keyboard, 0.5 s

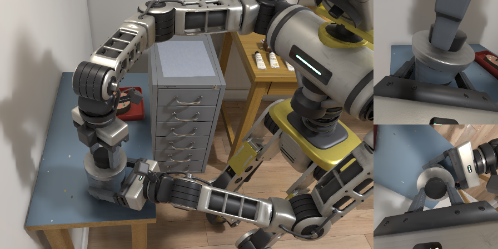R -126 571 442, 0 100 0, 81 0 -59, 50. L -130 651 445, -90 26 35, 36 0 93, 87. Base. Camera 695, 7 71 70, 99 -10 0

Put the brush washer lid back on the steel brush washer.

R> a2 f12 x10 L> x10
